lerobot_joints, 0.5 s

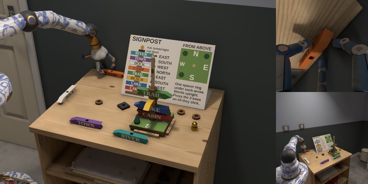R joints -50 79 -21 40 27 46 -39, 581 492 793, 22 21 -95, 28 92 27, 54, tips 0 -35 147, 30 18 147, -30 18 147. Torso joints 558. Base. Camera 868 -1235 1666, -5 86 -51, 100 5 -2
{"j1.pos": -50.3, "j2.pos": 79.2, "j3.pos": -21.1, "j4.pos": 40.4, "j5.pos": 27.0, "j6.pos": 45.5, "j7.pos": -38.8, "grip.pos": 38, "thumb_x.pos": 0.0, "thumb_y.pos": -34.7, "thumb_z.pos": 146.7, "index_x.pos": 30.3, "index_y.pos": 17.6, "index_z.pos": 146.7, "middle_x.pos": -30.4, "middle_y.pos": 17.5, "middle_z.pos": 146.8, "t1.pos": 558.0, "forward.pos": 0.0, "left.pos": 0.0, "turn_left.pos": 0.0}

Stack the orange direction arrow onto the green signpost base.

{"j1.pos": -50.3, "j2.pos": 80.4, "j3.pos": -20.8, "j4.pos": 40.0, "j5.pos": 27.0, "j6.pos": 44.2, "j7.pos": -38.7, "grip.pos": 16, "thumb_x.pos": 0.0, "thumb_y.pos": -17.8, "thumb_z.pos": 146.7, "index_x.pos": 16.0, "index_y.pos": 9.4, "index_z.pos": 146.8, "middle_x.pos": -15.5, "middle_y.pos": 9.2, "middle_z.pos": 147.0, "t1.pos": 558.0, "forward.pos": 0.0, "left.pos": 0.0, "turn_left.pos": 0.0}
